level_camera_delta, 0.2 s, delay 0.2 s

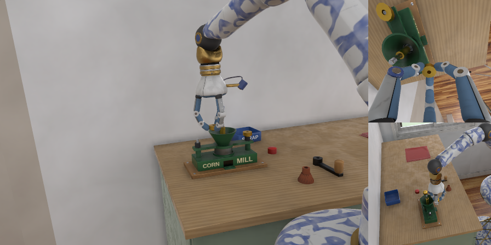R 71 211 809, 0 100 -1, -57 -1 -82, 23, tips 0 -20 146, 16 9 146, -16 10 146. Base. Camera 369, -2 23 97, 100 8 0

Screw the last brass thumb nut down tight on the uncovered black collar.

R454507543501423501485t500513494i484491492m516490490 B500500500
